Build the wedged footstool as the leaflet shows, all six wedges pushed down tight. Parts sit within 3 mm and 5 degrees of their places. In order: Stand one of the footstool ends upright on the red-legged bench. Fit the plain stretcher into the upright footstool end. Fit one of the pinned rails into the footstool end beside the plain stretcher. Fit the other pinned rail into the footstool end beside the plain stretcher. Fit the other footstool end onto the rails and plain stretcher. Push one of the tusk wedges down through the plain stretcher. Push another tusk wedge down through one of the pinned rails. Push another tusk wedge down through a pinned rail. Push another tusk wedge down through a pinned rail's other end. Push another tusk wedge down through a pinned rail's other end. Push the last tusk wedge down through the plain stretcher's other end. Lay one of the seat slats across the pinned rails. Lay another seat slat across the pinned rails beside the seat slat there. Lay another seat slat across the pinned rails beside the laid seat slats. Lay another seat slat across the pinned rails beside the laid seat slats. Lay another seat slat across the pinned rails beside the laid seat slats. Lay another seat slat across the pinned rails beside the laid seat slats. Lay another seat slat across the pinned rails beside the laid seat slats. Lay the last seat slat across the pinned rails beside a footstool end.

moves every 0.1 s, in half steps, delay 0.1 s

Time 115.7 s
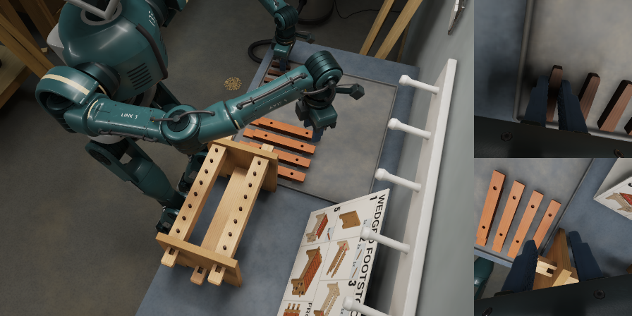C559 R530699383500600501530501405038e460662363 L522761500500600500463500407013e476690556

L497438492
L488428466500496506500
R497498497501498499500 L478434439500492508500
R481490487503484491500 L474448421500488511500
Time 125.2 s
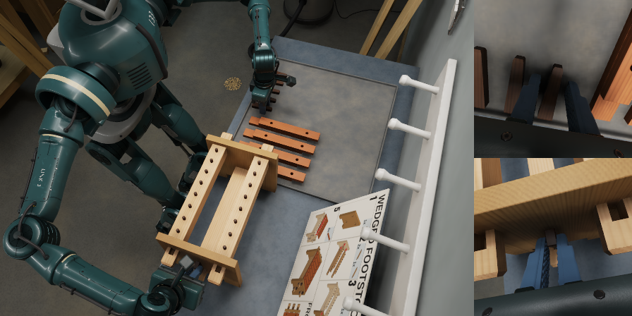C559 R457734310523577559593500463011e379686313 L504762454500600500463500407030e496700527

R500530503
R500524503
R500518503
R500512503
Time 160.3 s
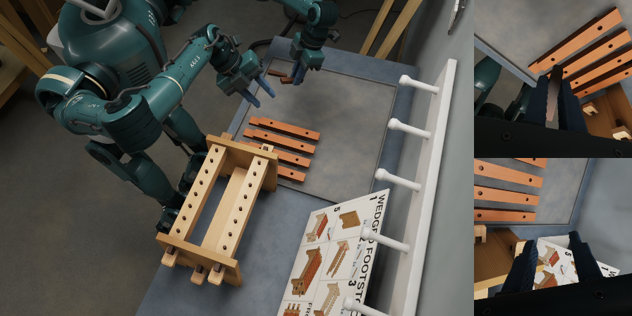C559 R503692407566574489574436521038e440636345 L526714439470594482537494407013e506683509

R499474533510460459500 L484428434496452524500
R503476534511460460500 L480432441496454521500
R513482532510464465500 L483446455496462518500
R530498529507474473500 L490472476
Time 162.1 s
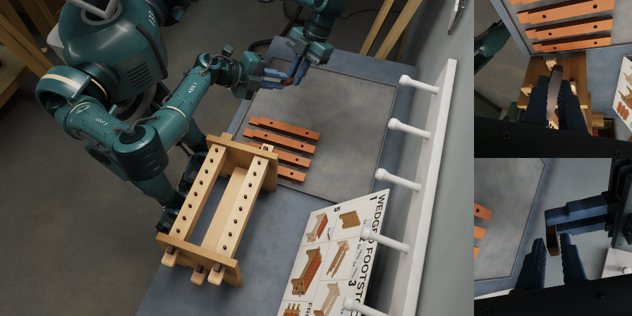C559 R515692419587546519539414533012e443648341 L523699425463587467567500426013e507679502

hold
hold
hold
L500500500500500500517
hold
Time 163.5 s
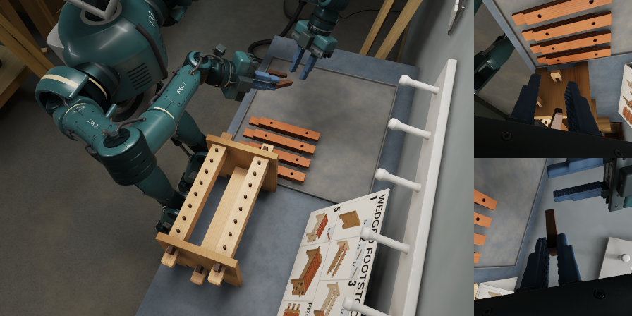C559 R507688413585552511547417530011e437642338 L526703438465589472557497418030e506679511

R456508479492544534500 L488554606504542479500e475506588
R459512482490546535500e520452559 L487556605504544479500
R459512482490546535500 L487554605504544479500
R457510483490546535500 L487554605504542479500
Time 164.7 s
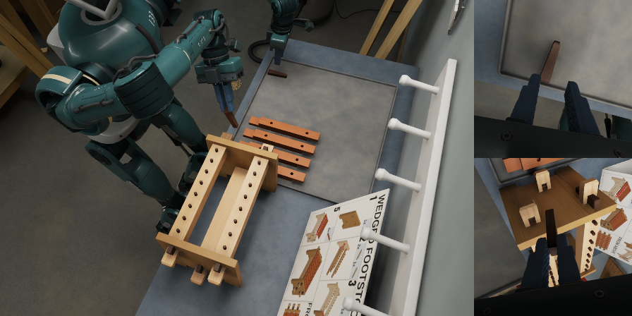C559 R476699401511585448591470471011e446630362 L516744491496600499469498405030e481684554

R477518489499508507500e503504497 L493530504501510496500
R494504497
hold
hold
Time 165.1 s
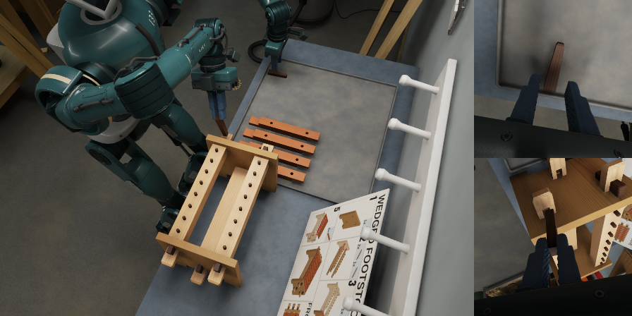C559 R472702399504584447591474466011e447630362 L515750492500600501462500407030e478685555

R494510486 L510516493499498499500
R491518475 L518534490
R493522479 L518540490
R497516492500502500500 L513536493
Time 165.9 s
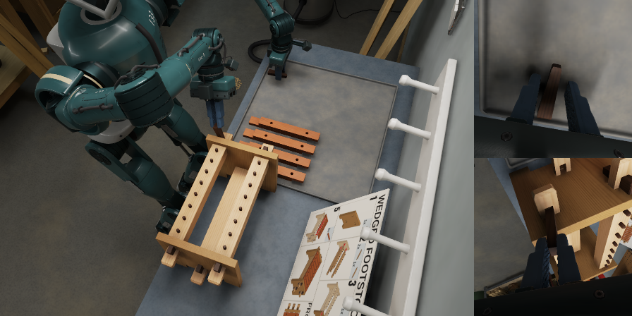C559 R470706396501585448591478465011e447633358 L519761491500600500463500407030e481689552

R513504496510502527500
R513504496512502525500
R510506496509502520500
R507508496506500511500
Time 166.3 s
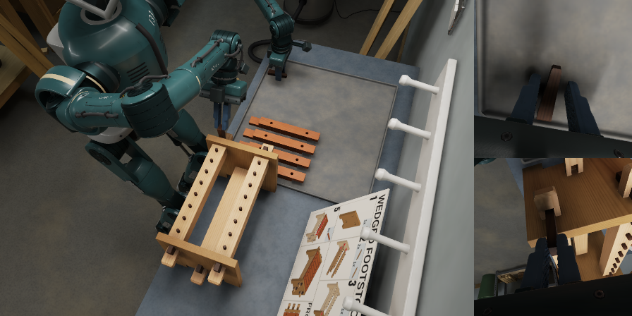C559 R473707395484588455593497463011e449638356 L519761491501600500463500407030e481689552

R503506497501500504500
hold
hold
R501520499
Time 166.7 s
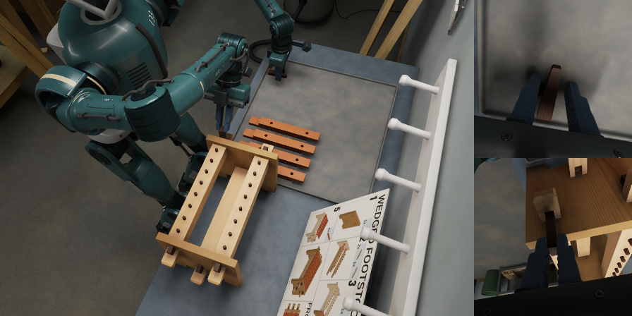C559 R473708394483588455593499463011e449639356 L519761491501600500463500407030e481689552

R501538499
R500542497
R499532499e506510503
R499524499
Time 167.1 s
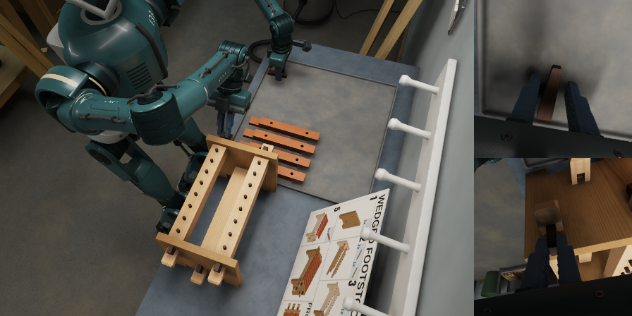C559 R473716394483588455593499463011e451642356 L519761491501600500463500407030e481689552

R499518499
hold
R500508500
hold
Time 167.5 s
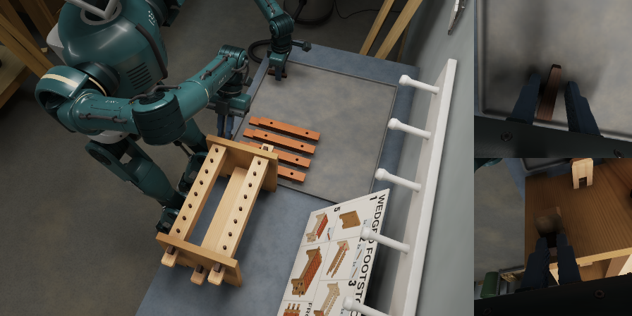C559 R473717394483588455593499463011e451643356 L519761491501600500463500407030e481689552

hold
R500500500
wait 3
R500500500500500500515 L500500500499500501470
hold
L500500500500500500500
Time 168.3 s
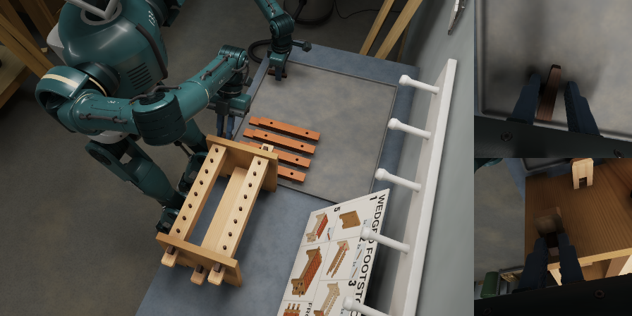C559 R473717394483588455593499463023e451643356 L519761491500600500463500407020e481689552

L500500500
hold
hold
L500488500
L500460497
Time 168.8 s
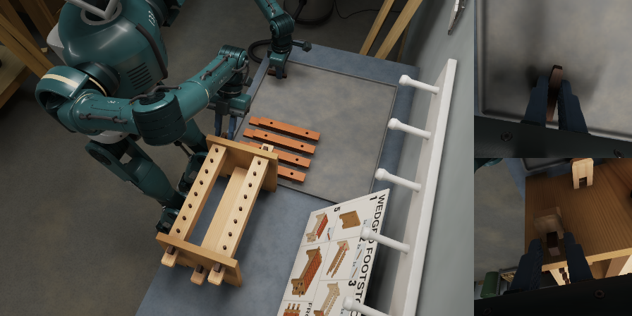C559 R473717394483588455593499463026e451643356 L519761491500600500463500407013e481689552

R503492506 L504434487500496503500
R510470518499498499500 L507424465500486506500
R524446532500492492500 L509426442500478511500
R540432542500482477500 L512432425499472516500
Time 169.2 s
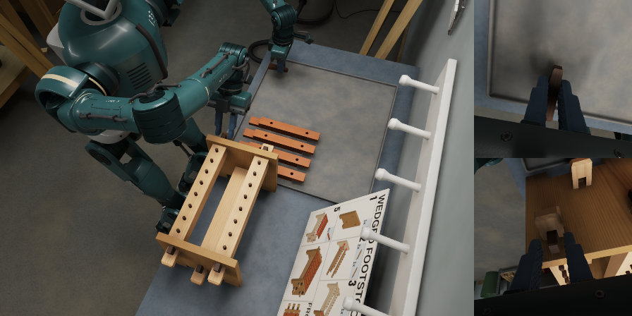C559 R475713396484588455593498464026e451640359 L520748486498600499469499405013e485688548

R550434546500472466500 L516436415497468517500
R548446542500466458500e483454523 L518440411497468517500
R544460535500462455500e477458512 L516440409497468517500
R537470531500462452500 L516440409496466516500
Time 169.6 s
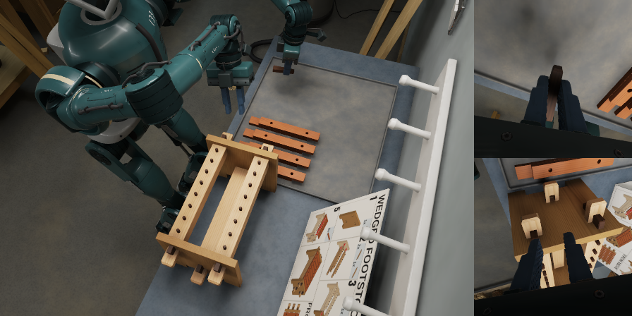C559 R484700405516587454595474484026e448631364 L524735468486599496492494400013e497689532

R534474528500462452512 L515440411497464517500
R533472527500460452500 L512438411497464517500e533480420
R531472528501460453500 L506434411496462518500e528476423
R530472529501462453500 L499432415496458521500e519476435
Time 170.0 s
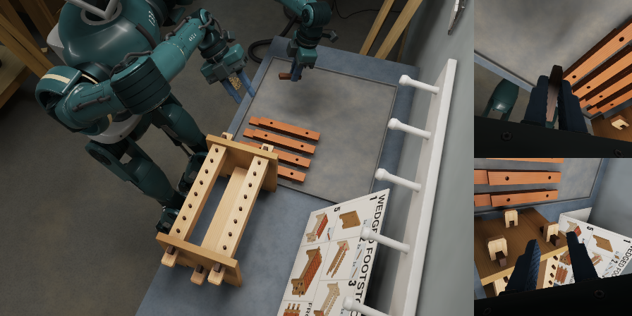C559 R492695411557574465581442510038e444627363 L527722449476596488519493402013e504685515

R531472531500462452500 L492430422495456523500e516462446
R534472531498462453500 L485430429497454523500e511458460
R540476528500466458500 L482432438497454523500
R554490519500472466500 L481438445496456521500
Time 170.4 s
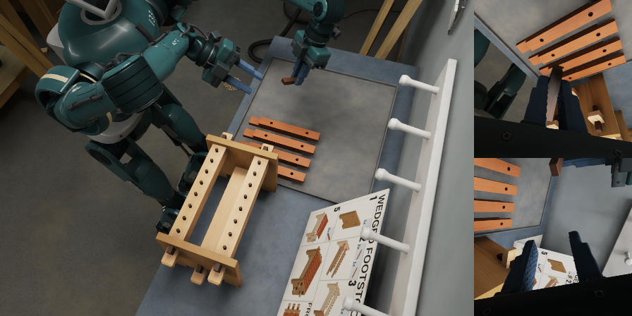C559 R499689418585550484552420529038e443626361 L525707433466591476551496414013e507678505

R564506512500480477500 L484450456496466516500
R565518505 L491474477499482510500
R554518499500498497500
R530510498
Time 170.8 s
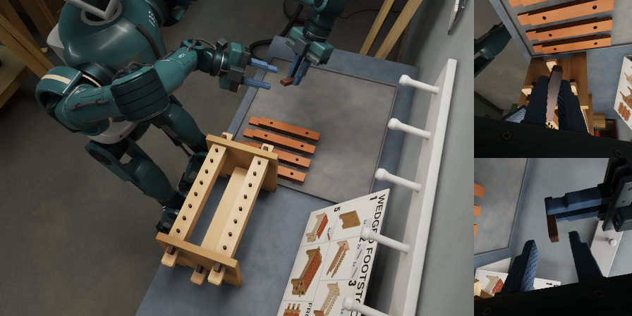C559 R511690420592538494537414534038e447632360 L523698425463587467567501426013e507676503

R507504499
hold
hold
R507502499503504500500
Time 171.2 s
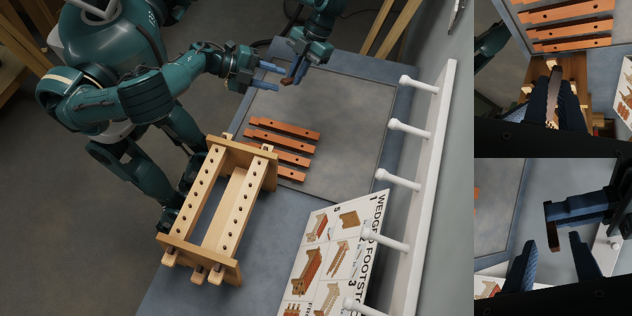C559 R513691419593538494537414534038e447632360 L523698425463587467567500426013e507676503

R513504498503506500462
R511504500
R504502499501502501500
hold
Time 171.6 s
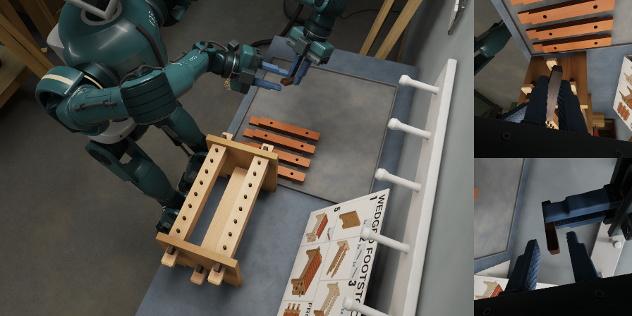C559 R515692419592538492538413532023e448633361 L523699425463587467567501426013e507676503

hold
hold
hold
hold
L500500500500500500517
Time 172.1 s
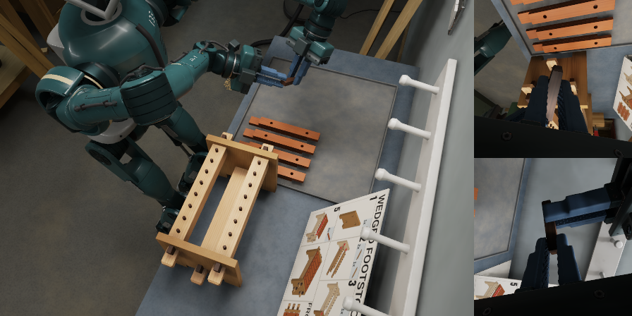C559 R515692419592538492539413531011e448633361 L523699425463587467567501426013e507676503

hold
hold
hold
hold
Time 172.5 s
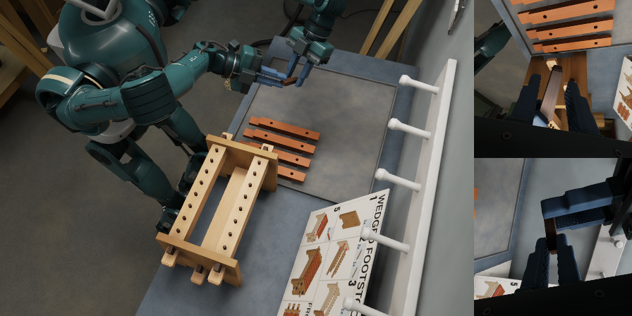C559 R515692419592538492539413531011e448633361 L523699425463587467567501426030e507676503

hold
R490492490 L509500511499500499500
R470480473499502501500e473474482 L526502531500502497500
R459478462497512509500 L530502555501512493500
R461492459495526520500 L518504573501526487500
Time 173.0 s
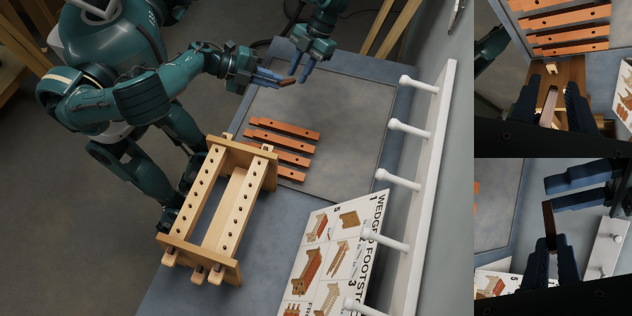C559 R510689414591540489541414531011e444629358 L527699431464588468565499424030e507676506

R469512464492538528500 L505504586503536483500e492480557
R473522471490544533500 L499506589504540482500e488474564
R474526475490546535500e514494528 L497504589504540479500e482470567
R476528476490546535500e523506548 L495506588503540480500e478476565
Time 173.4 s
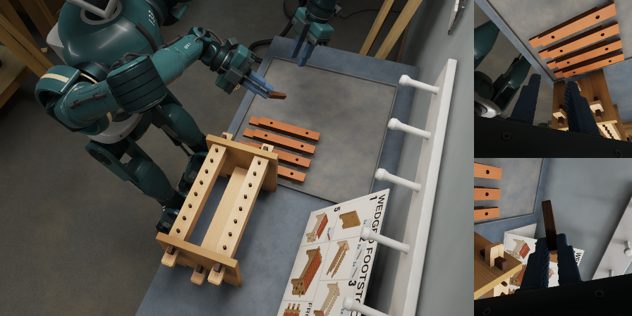C559 R505691408576555465563426522011e444627363 L527700447468592478544494411030e505673515

R476528476490546535500 L497506586504542482500e474474567
R474524480489544534500 L497506586504542482500e474484561
R473528479490544535500 L497508583504540482500e469498563
R472532478490544535500 L497512581504540482500e469502557
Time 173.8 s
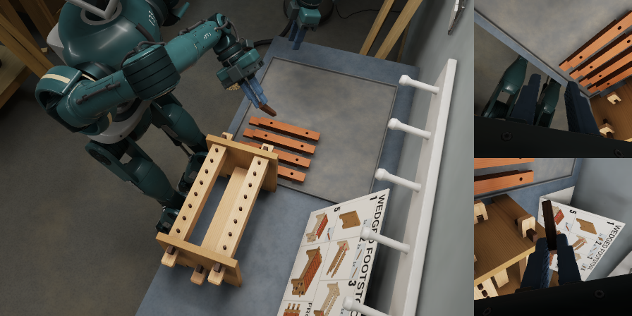C559 R499698403540568439586449498011e451630374 L525701468478597490511492401030e498669532

R469544475490542533500 L494522575505540480500
R467560473490538530500 L492534568504540479500
R469570472493532524500 L489548557503538480500
R473576473495524517500 L488564544503538483500
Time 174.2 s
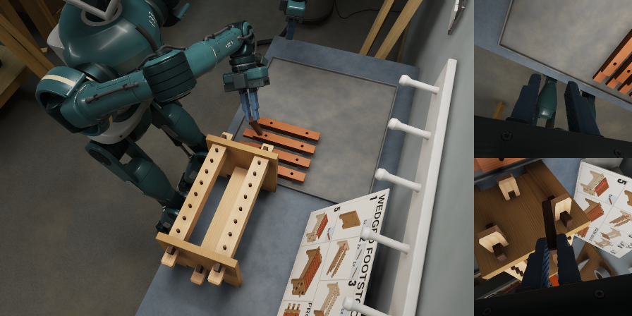C559 R493708398509569428591466478011e455637377 L523707481489599496485495401030e492670542

R477576475496518513500e521544498 L488570530503534486500
R480574478499514510500e518542498 L487566519503526489500
R484554485499510507500e511530497 L492546509503516491500
R491526492 L496524501
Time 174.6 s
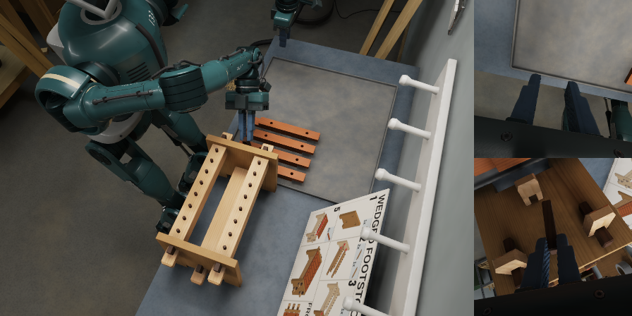C559 R488723393493567427591474467011e460647377 L521720487499600500463500407030e486674550

R499504499
hold
hold
R490508490
R479518482501500499500
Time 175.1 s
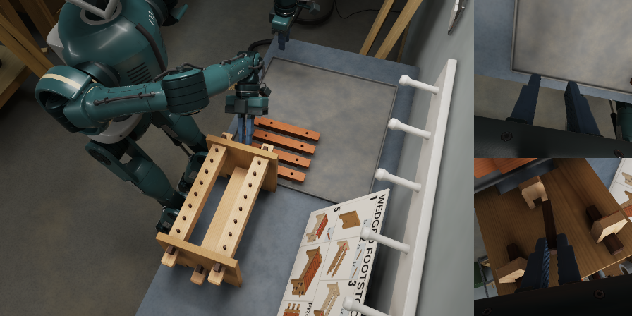C559 R487725393492567426590474466011e461649377 L520722487500600501462501408030e485674551

R481520485
R491516494
R497510500500500503500
R497506500503500506500
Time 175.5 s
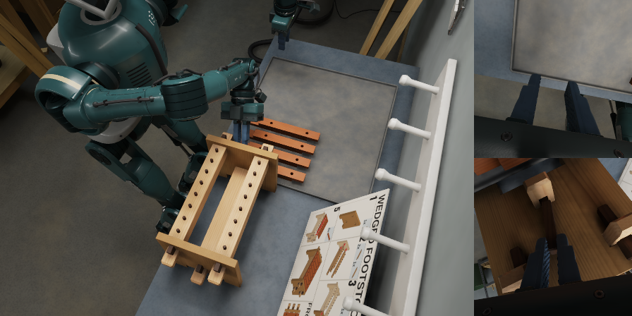C559 R484728390492568427590474466011e461651375 L520722487500600501462501408030e485674551

R501502499506500514500
R508502497509502523500
R513504496510502527500
R511504494510502527500
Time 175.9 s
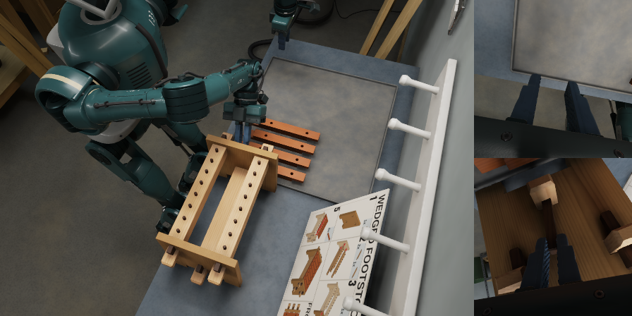C559 R486729390484569430592486464011e461653373 L520722487500600501462501408030e485674551

R510506496509502520500
R507508496504500513500
R504506499503500506500
hold
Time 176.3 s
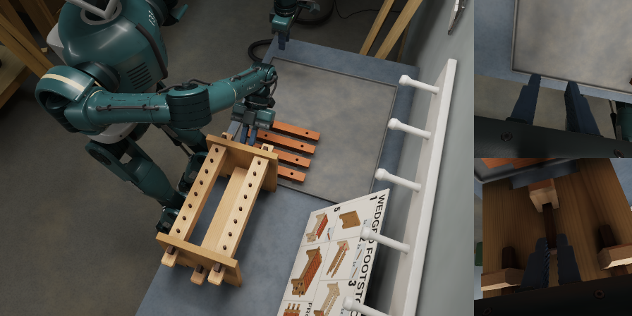C559 R487730389474570434593500463011e462657373 L520722487500600501462501408030e485674551

hold
hold
R499520499
R500538497
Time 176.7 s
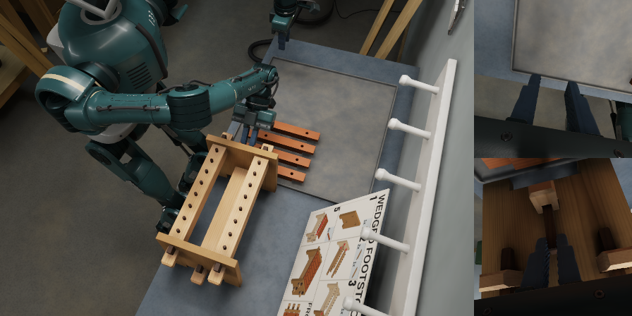C559 R487732389474571434593500463011e462657373 L520722487500600501462501408030e485674551

R500542497e506522508
R499532499
R500524500
R500518500
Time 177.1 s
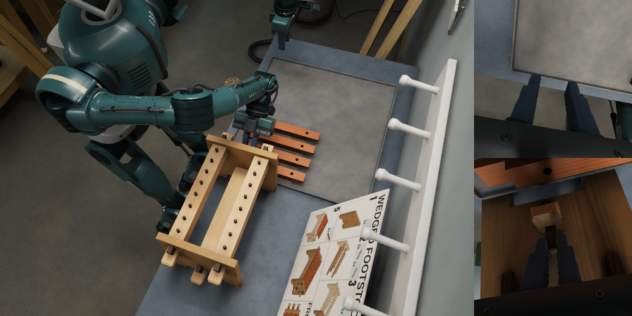C559 R487738388474570434593500463011e463661374 L520722487500600501462501408030e485675551

R500512500
hold
hold
hold
R491504480
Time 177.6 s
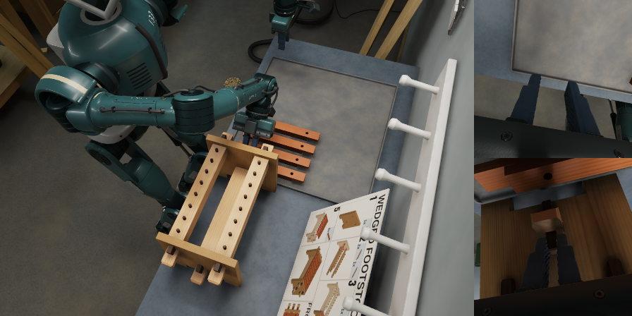C559 R488740388474570434593500463011e463662374 L520722487500600501462501408030e485674551

R483504461
R478504445
R475502442
R477502444e484484459
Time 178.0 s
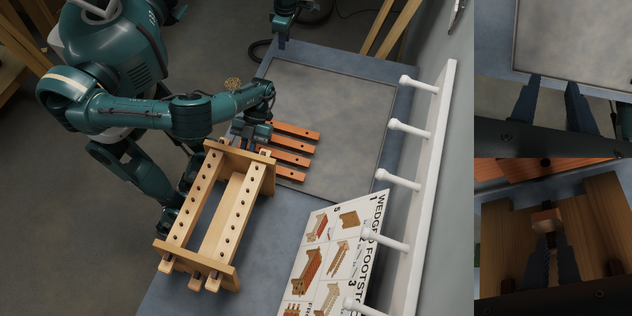C559 R485740382474571434593500463011e461660366 L520722487500600500462500408030e485675551

R477502444e483482461
R478500445 L500500500
R478500448
R486500463
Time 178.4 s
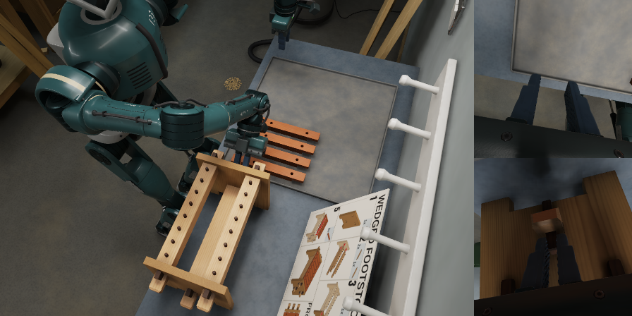C559 R480740371474571434593500463011e457657358 L520722487500600500462500408030e485674551

hold
hold
hold
R500500497500500500500
R500500497500500500513
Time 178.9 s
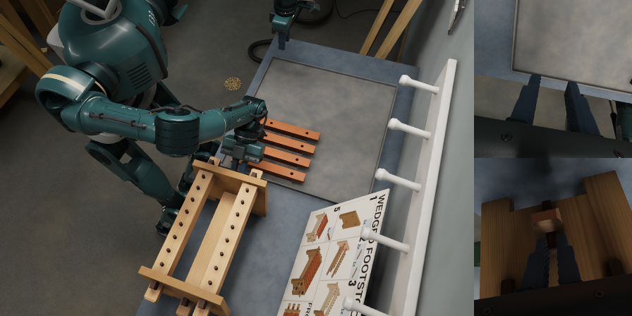C559 R479740369474571434593500463011e457657357 L520722487500600501462500408030e485674551

hold
R500500500
hold
R501496504
